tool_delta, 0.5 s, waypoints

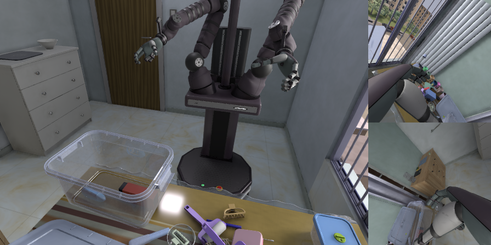R -171 240 1022, 2 30 -95, -91 40 10, 84, tips 15 -7 143, 24 92 141, 6 91 141, -9 32 70, -22 31 62. L 300 215 719, -82 24 -51, -56 -17 81, 114, tips 15 24 137, 21 -109 141, 4 -109 141, -13 -110 136, -28 -111 118. Camera 688, 1 51 86, 100 -2 0

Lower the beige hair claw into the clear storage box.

R473456608536474480473t500511498i499488499m500488499r500500498l500500500 L500501500
